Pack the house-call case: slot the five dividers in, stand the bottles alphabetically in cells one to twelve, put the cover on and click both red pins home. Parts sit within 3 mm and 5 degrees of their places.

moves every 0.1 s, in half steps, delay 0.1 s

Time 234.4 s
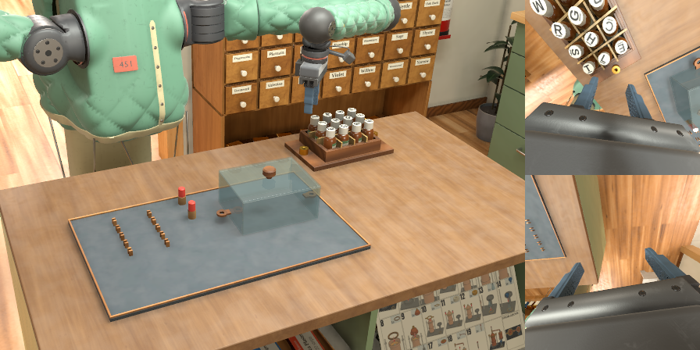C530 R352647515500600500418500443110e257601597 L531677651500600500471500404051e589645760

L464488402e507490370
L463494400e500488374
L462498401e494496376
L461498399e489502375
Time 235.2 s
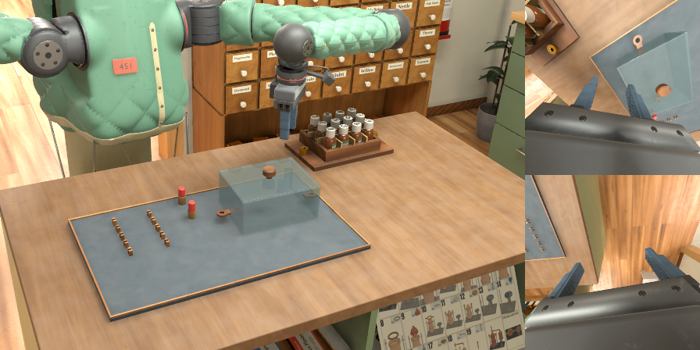C530 R352647514500600500418500443110e257602597 L515676609500600501471501404051e587642715

L469508417
L474510431
L479508441e477504438
L483506450e475498443
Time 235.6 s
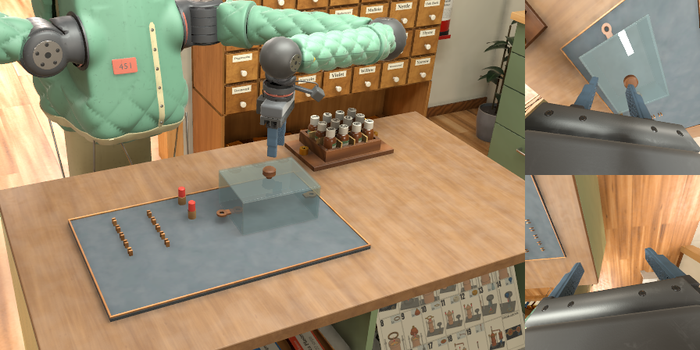C530 R352647514500600500418500443110e256601597 L508678590500600501471501404051e579643693

L486506460
L490508474
L496502487
L499506498
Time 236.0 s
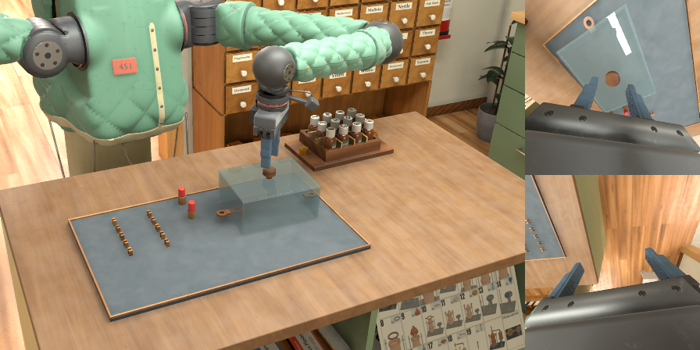C530 R352647514500600500418500443110e257602598 L506680583500600500471500404051e577643687

hold
hold
hold
L500508504
L500520504
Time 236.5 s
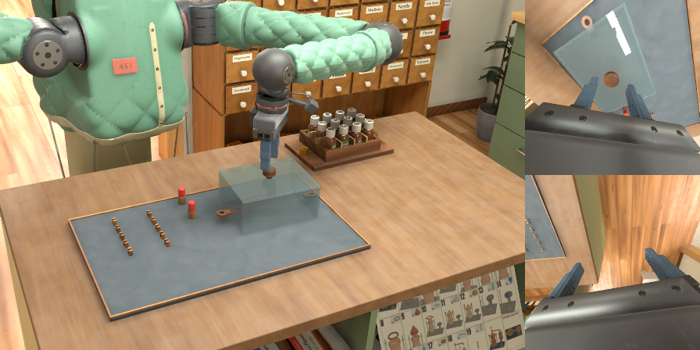C530 R352647515500600500418500443110e257602598 L506681583500600500471500404051e577643687

L502532504
L502534504
L502528504
L501514502
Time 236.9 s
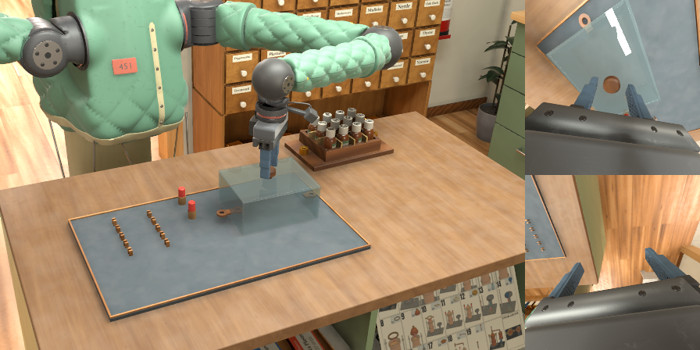C530 R352647514500600500418500443110e257602598 L506688583500600500471500404051e577647687

hold
hold
L500496504500500500460
L500498504500500500460
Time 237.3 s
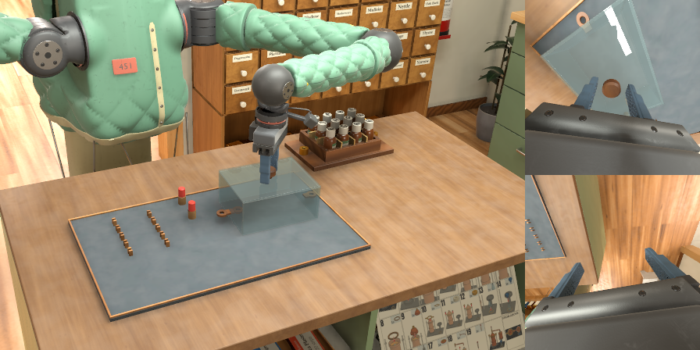C530 R352647515500600500418500443110e257602598 L506689583500600500471500404051e577648687

L501498502498500501460
L501498502498500501460
L501496502500500500490
L502496504500500500490
L500496504500500500490
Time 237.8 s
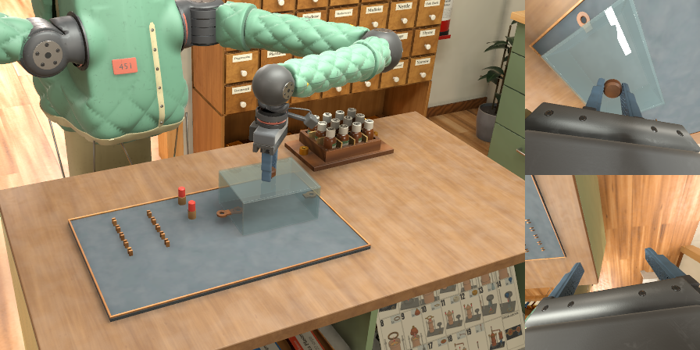C530 R352647514500600500418500443110e257602598 L506690583500600500471500404029e577648687

hold
L499496503
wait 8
L502484504
L503472505
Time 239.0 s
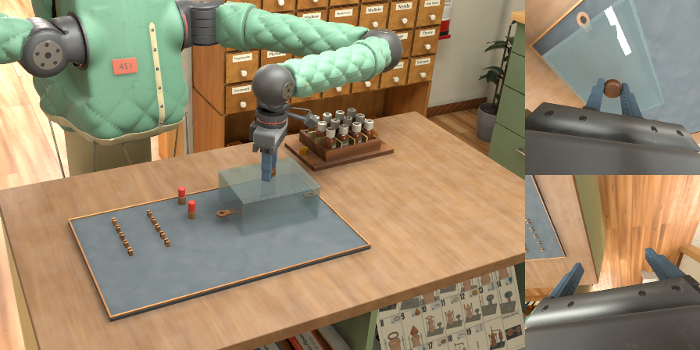C530 R352647514500600500418500443110e257602598 L506689584500600500471500404029e577648687

L506460513
L509450520e501474506
L514446529
L520446537
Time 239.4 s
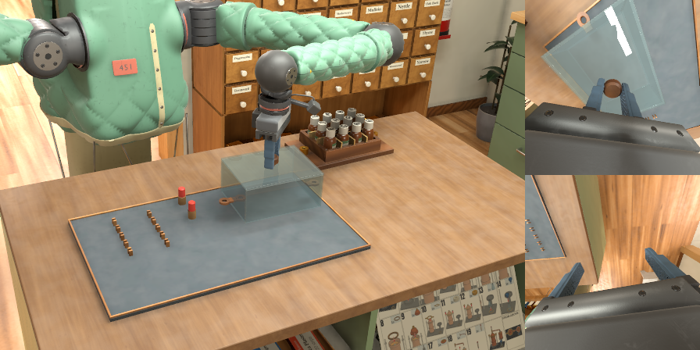C530 R352647515500600500418500443110e257602598 L508681586500600500471500404029e578644689

L527440547
L531434556500498500500
L538440566
L542448575e520482566
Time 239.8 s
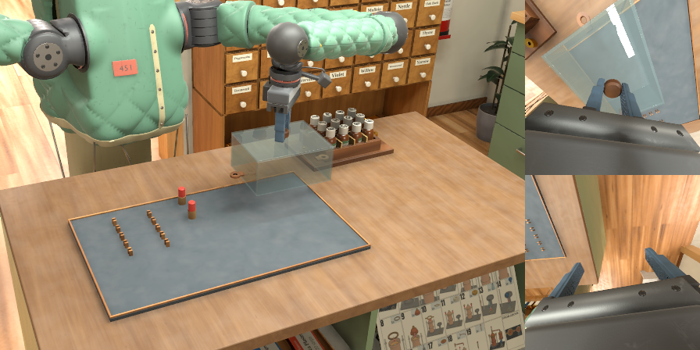C530 R352646515500600500418500443110e257602598 L513669596500600500472500404029e581639698

L549458583500498500500
L550470587
L553480592500498500500
L554484594500498500500e518506598
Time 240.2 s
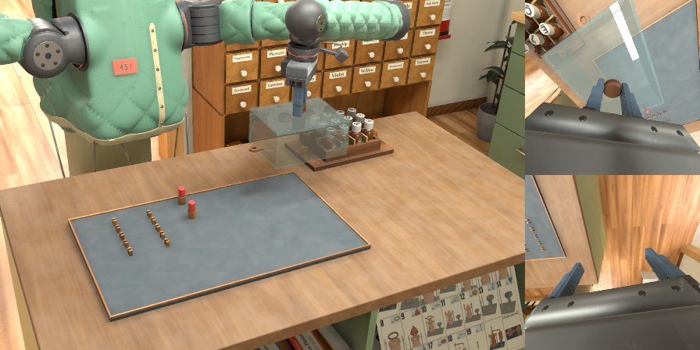C530 R352647515500600500418500443110e257602598 L525661617500600500473500404029e588637722

L553490592500498500500e513506598
L554492594500498500500e510508604
L553496592500498500500
L553498592
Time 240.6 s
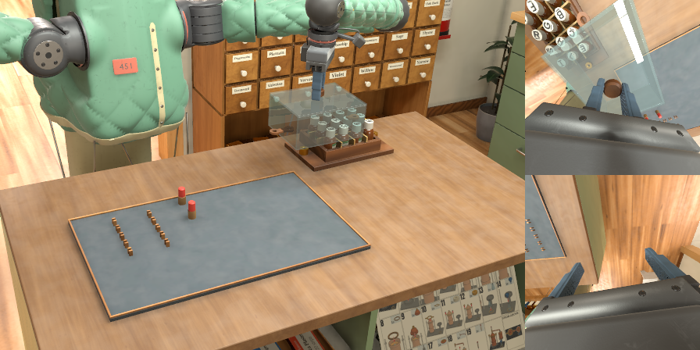C530 R352647515500600500418500443110e257602597 L537661636500600499475499403029e590639746

L554500594500498500500
L552502590500496500500
L546504578e489512589
L535506565e488506572
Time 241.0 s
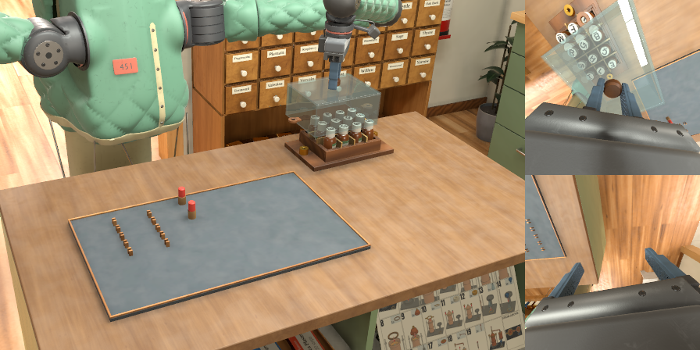C530 R352646515500600500418500443110e257602597 L548662655500600499477499403029e588642769

L530506554
L527506547
L521506539
L516506528500498500500
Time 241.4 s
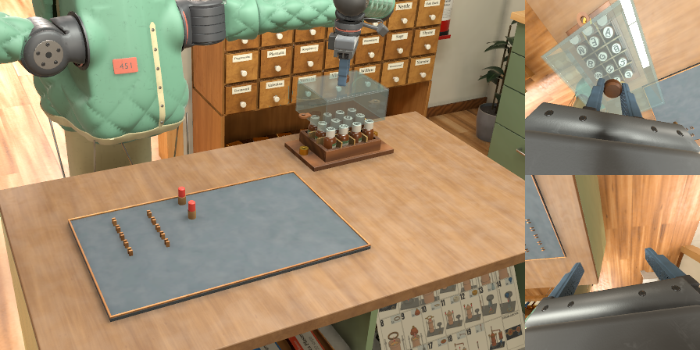C530 R352647515500600500418500443110e257602597 L553664665500600499476499403029e585644782

L507504514
L503502505
hold
hold
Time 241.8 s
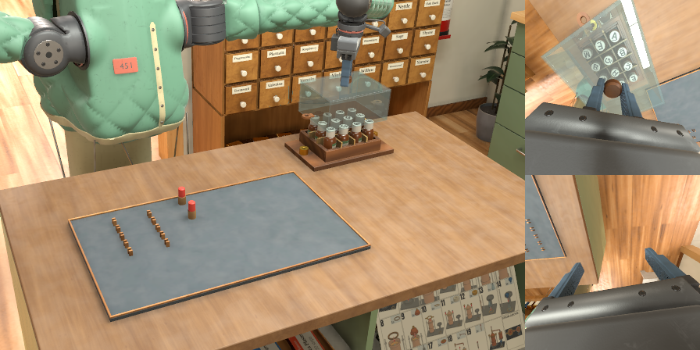C530 R353647515500600500418500443110e257602597 L555666666500600500477500403029e585645784

hold
L500508504
L501522506500502500500
L500538504
L499544503
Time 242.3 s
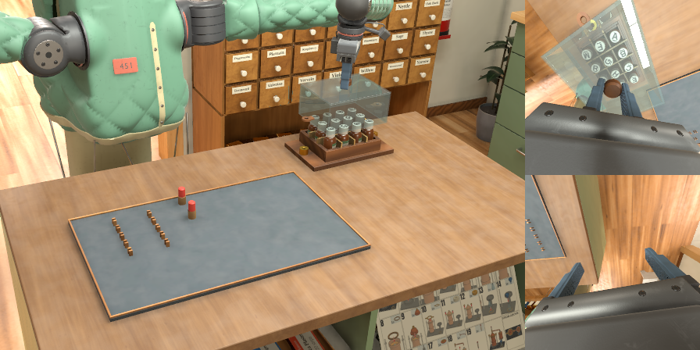C530 R352646515500600500418500443110e257602597 L555669667500600500476500403029e584646786

L499538503
L499524503
L499518503
L499518503
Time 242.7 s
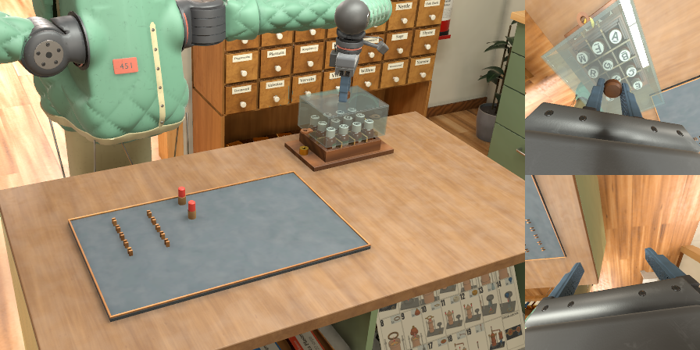C530 R353646515500600500418500443110e257602597 L555677667500600500476500403029e584648787

L501518502
L501522502
L499528503
L499530503
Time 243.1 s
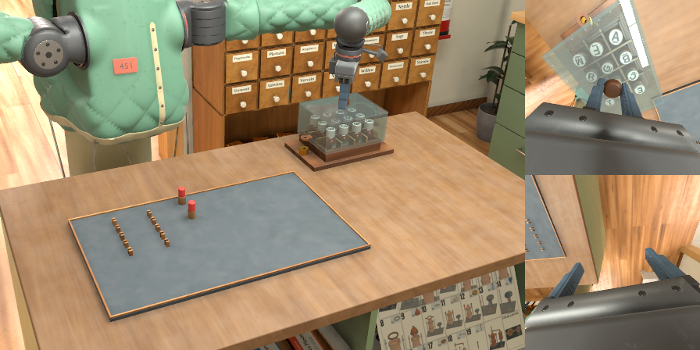C530 R352647515500600500418500443110e257602597 L555683667500600500477500403029e583650788

L499520503
L499510503
hold
hold
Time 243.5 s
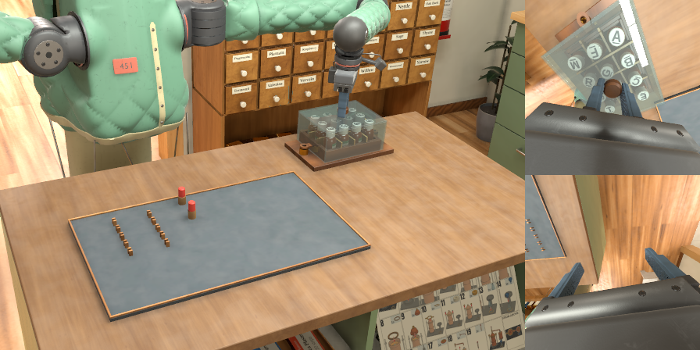C530 R352646515500600500418500443110e257602597 L555688667500600500477500403029e583651788

hold
L501498502500500500513
hold
hold
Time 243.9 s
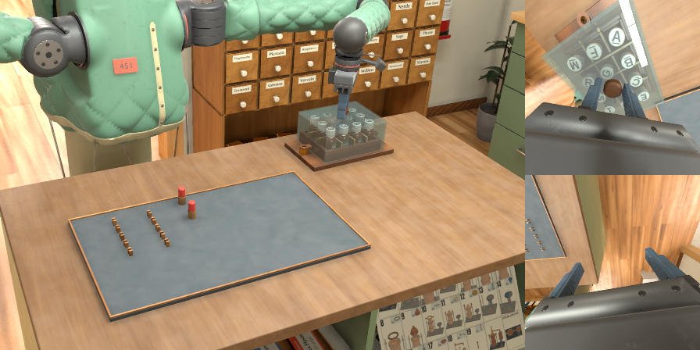C530 R352646515500600500418500443110e257602597 L555688667500600500477500403042e583651788

hold
L499498503
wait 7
L499488503
L498476501500500500492e503490488
L497462499e505488482
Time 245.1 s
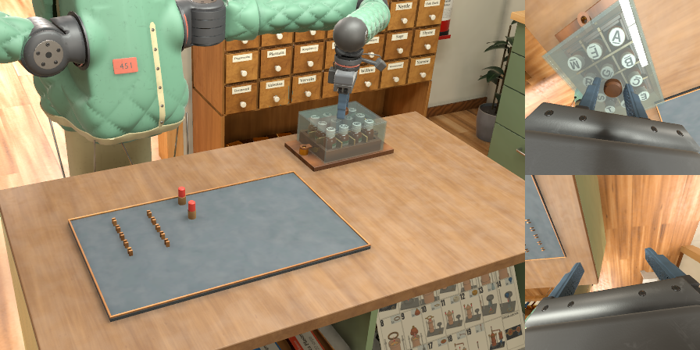C530 R352647515500600500418500443110e257602597 L555687667500600500477500403042e583650788

L491454495e507486477
L478460486
L466464474500498500500
L459462469500496500500
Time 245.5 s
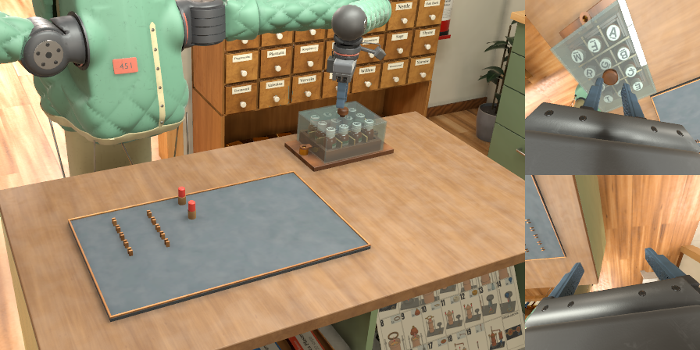C530 R352646515500600500418500443110e257602597 L552679665500600500477500403034e585647785

L454454464
L442460457500496500500
L428470446500496500500
L420484439500496500500e515480391
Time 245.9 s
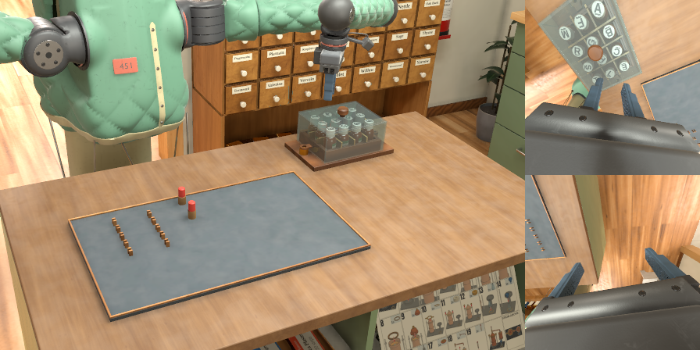C530 R352646515500600500418500443110e257602597 L540670655500600500480500402034e589644764

L419494437500496500500
L418496435498494501500
L416498436498494501500
L417498438
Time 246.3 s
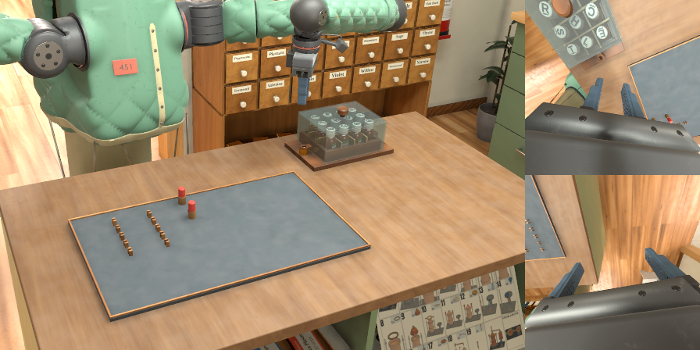C530 R352647514500600500418500443110e257602597 L524669642500600500483500401034e590641746

L419498437500496500500e486484378
L419498437498494501500
L416498436498494501500
L416500436
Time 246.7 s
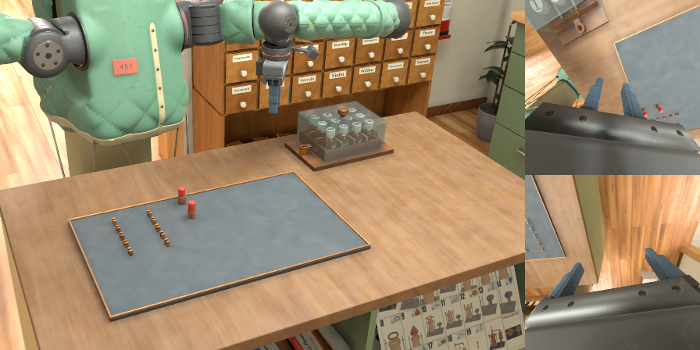C530 R352647514500600500418500443110e257602597 L506669628501600500487500401034e587637721

L416502436500496500500e463488380
L418504439498494501500e462490392
L418506439498494501500e459496395
L417512438499494503500e451502393
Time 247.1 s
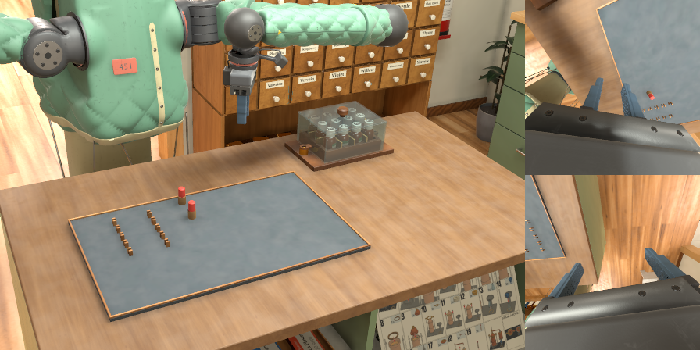C530 R352647514500600500418500443110e257602597 L488670613501600500490500400034e580634696

L420516439e450506400
L426526442498496501500e450510409
L430536447
L442538457500496500500
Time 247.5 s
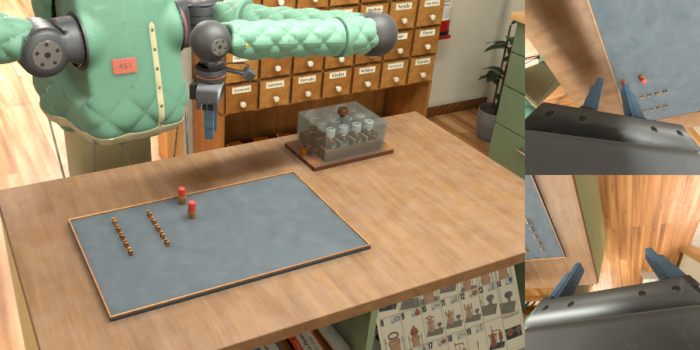C530 R352647514500600500418500443110e257602597 L470674599500600500494500400034e570634675

L454534464
L462532472498498501500
L469530477498498501500
L478530486
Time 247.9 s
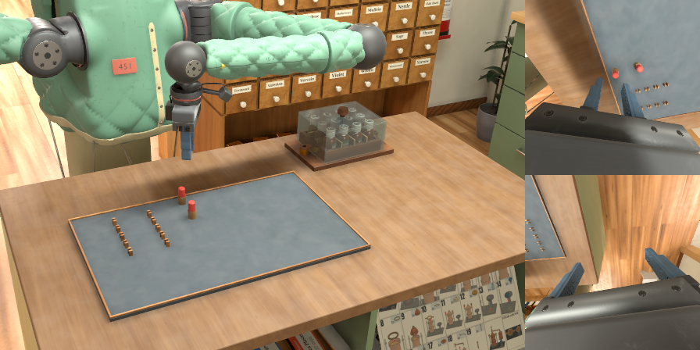C530 R352647514500600500418500443110e257602598 L458683590500600500496500400034e560639661

L488526493
L497516499
L501508502
hold
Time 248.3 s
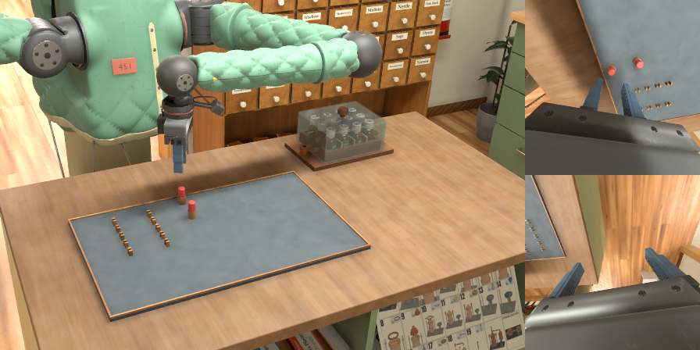C530 R352647514500600500418500443110e257602598 L456689588500600500496500400034e559642660

hold
L499496503
hold
L499498503
L502510504
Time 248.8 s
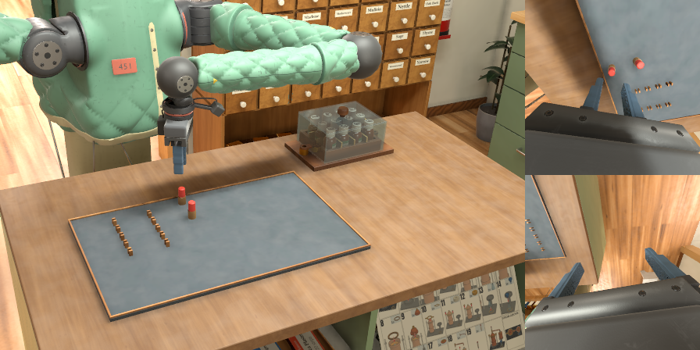C530 R352647514500600500418500443110e257602598 L456689588500600500496500400034e559642660

L502524504
L502540504e498520496
L501550502
L499552503
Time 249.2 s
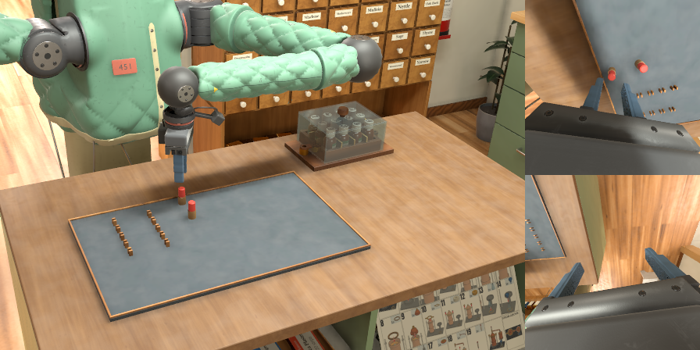C530 R352647515500600500418500443110e257602598 L456698588500600500496500400034e560646660

L499544503
L500532504
L502514504
hold
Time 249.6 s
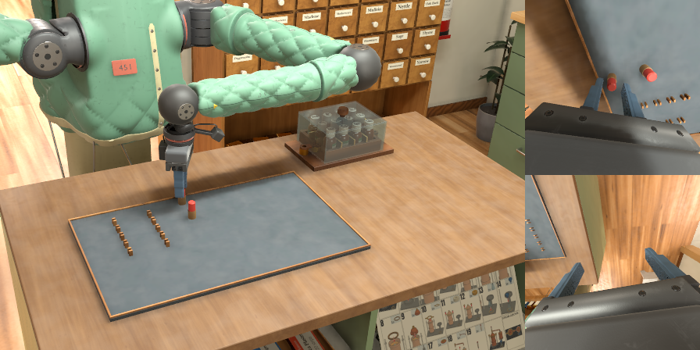C530 R352647514500600500418500443110e257602598 L456705588500600500496500400034e560650660

hold
L499498503500500500466
hold
hold
L501496502
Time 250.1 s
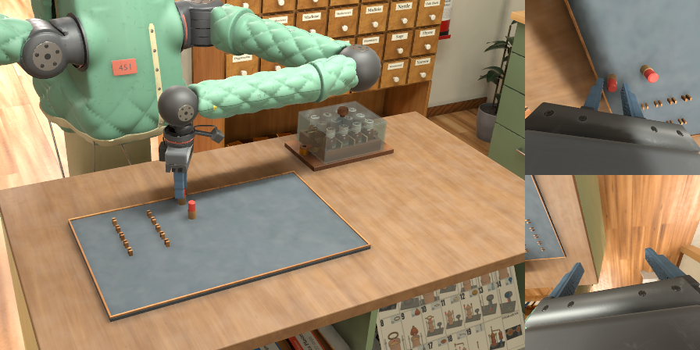C530 R352647514500600500418500443110e257602598 L456705588500600500496500400016e560650660

hold
hold
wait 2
L501486502
L501474502
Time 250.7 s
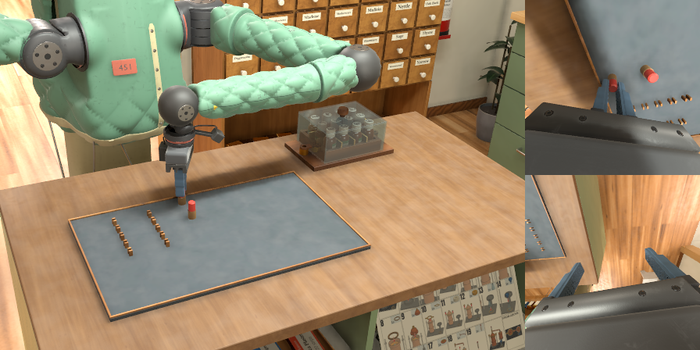C530 R352647514500600500418500443110e257602598 L456704588500600501496501400015e560650660

L501460502
L503450505497498499500
L511448515
L523454525500496500500
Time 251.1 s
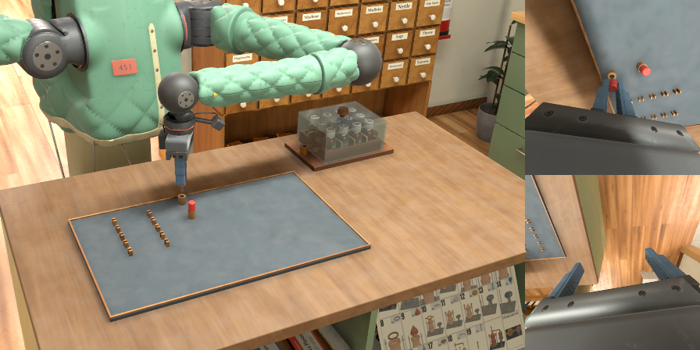C530 R352647514500600500418500443110e257602598 L457695589500600499497499400015e561645661

L535452532500492500500e524476533
L541448536500490500500e528470540
L547450544500490500500
L554460554503490501500
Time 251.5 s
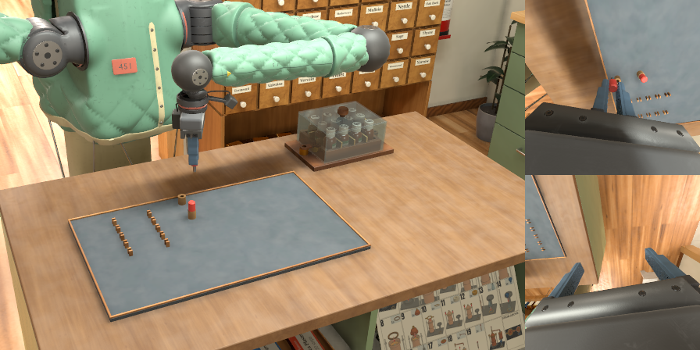C530 R352647515500600500418500443110e257601598 L464686595500600499503499400015e565640668

L567472561500488500500
L575486568500484500500
L581494572500482500500e547504595
L578498571502484499500
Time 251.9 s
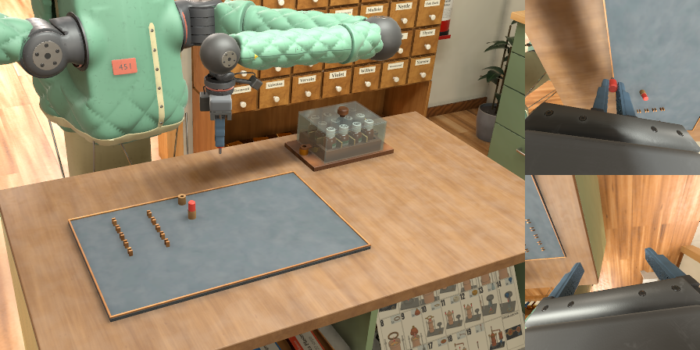C530 R352646515500600500418500443110e257602598 L481682610500600499515499401015e578639690

L579500573502484499500
L578500571500484500500
L578500571500484500500e532510609
L579502573500484500500e527510613
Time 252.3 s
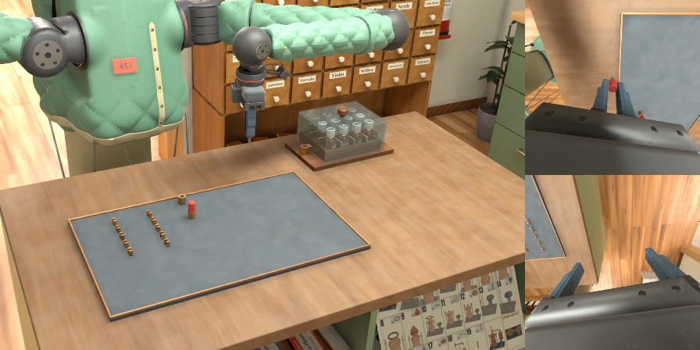C530 R352647515500600500418500443110e257602597 L496682623500600499525499403015e585640708

L578506571500484500500e519512610
L577512569502484499500e517518609
L574518567502484499500e511518608
L570524564500486500500
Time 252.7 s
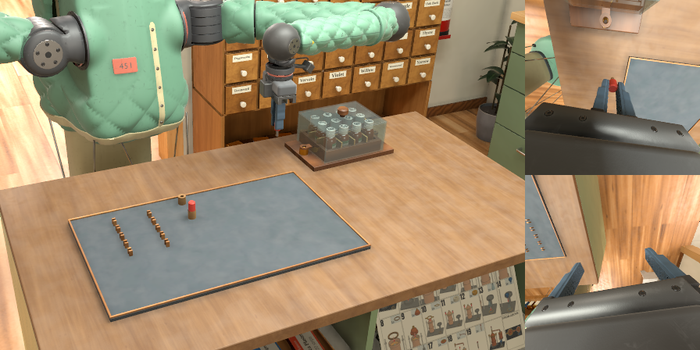C530 R352646515500600500418500443110e257602597 L513684638500600500537500407015e590643734

L562530555500488500500
L547526542500490500500
L540526537500492500500
L535524532500494500500
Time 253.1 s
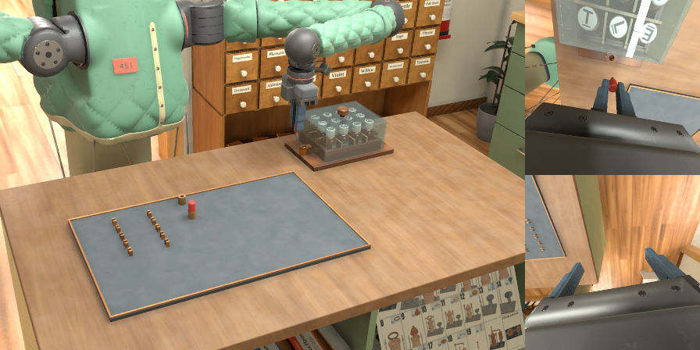C530 R352647515500600500418500443110e257602597 L526691649500600499545500411015e590647758

L525524524502496499500
L514524515500496500500
L505516506
L502508504500500500500
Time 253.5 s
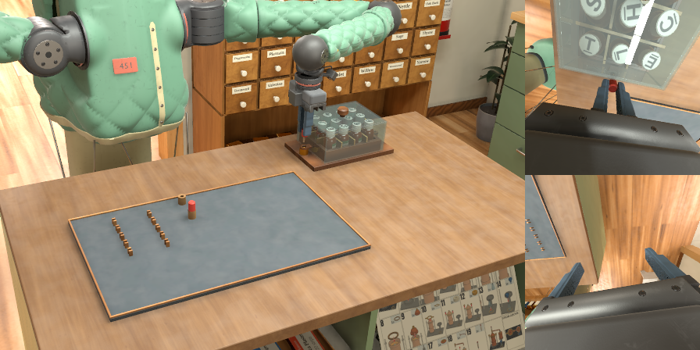C530 R352647515500600500418500443110e257602597 L529697653500600499548500412015e589650764

hold
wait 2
L500500504
L500504504
L500506504
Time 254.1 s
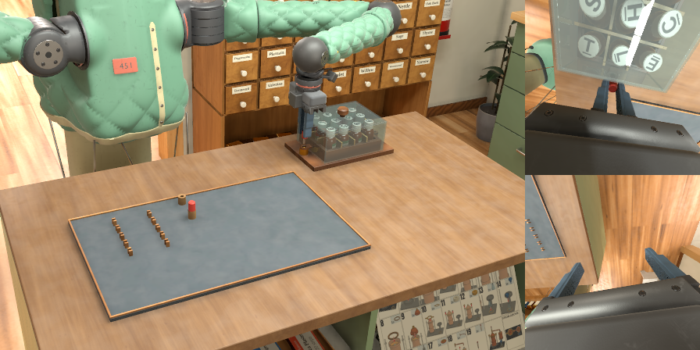C530 R352647515500600500418500443110e257602597 L529697653500600500547500412015e589650764

L500508504
L502508504
L501508502
L501508502
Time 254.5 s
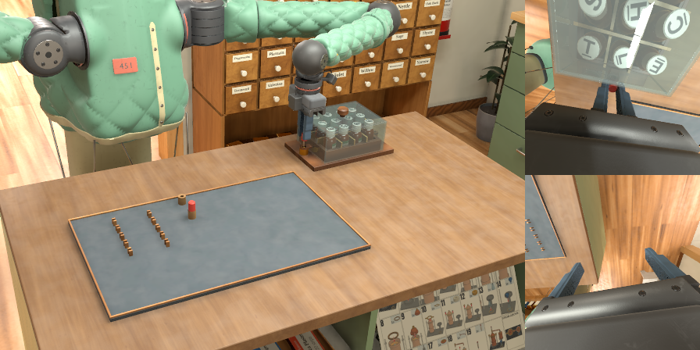C530 R352647515500600500418500443110e257602597 L529699653500600500547500412015e589651764

L501508502
L502508504
L502510504
L502512504
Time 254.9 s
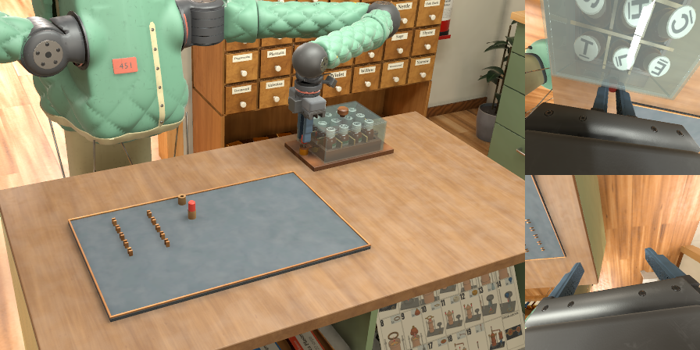C530 R352647515500600500418500443110e257602597 L529701653500600500547500412015e589651764

L502512504e501498493
L502512504
L502514504
L501516502
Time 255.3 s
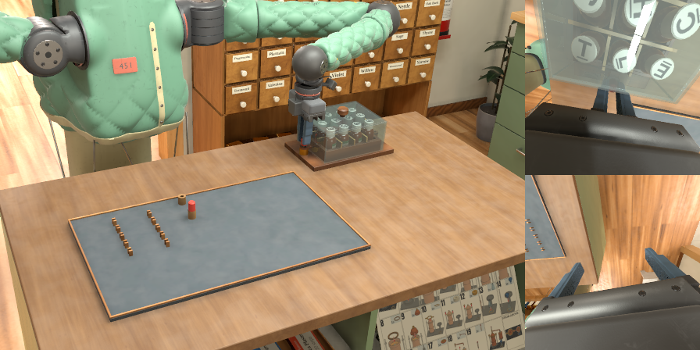C530 R352647515500600500418500443110e257602597 L529703653500600500547500412015e589651764

L501518502
L501516502
hold
hold
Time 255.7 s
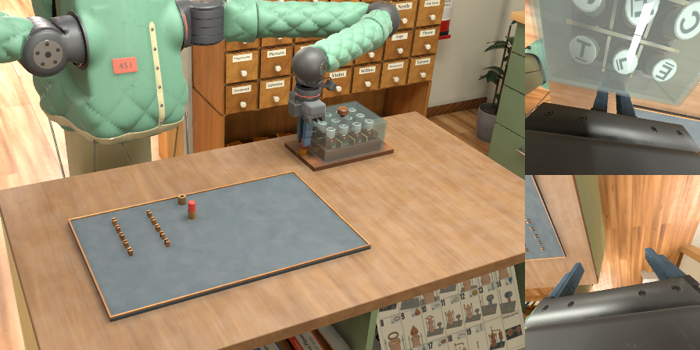C530 R352647515500600500418500443110e257602597 L529704653500600500547500412015e589652764

L502508504
L502500504
L502496504
L501494502
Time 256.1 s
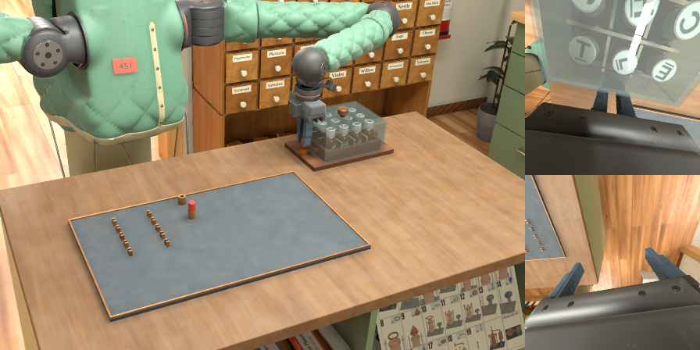C530 R352647514500600500418500443110e257602597 L529704653499600500547500412015e589652764

hold
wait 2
L501496502
L501498502499500498512
hold
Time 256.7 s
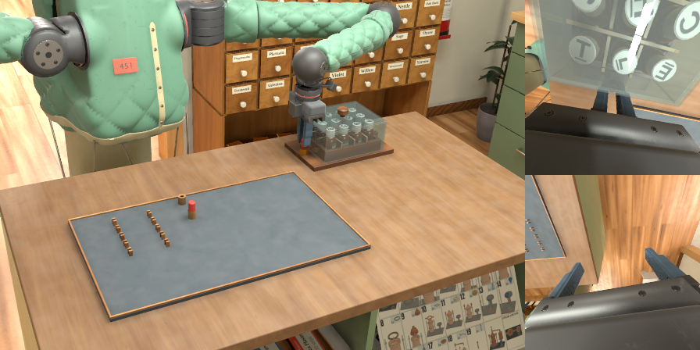C530 R352646515500600500418500443110e257602597 L529704653500600500547500412015e589652764

hold
hold
hold
hold
L499488503
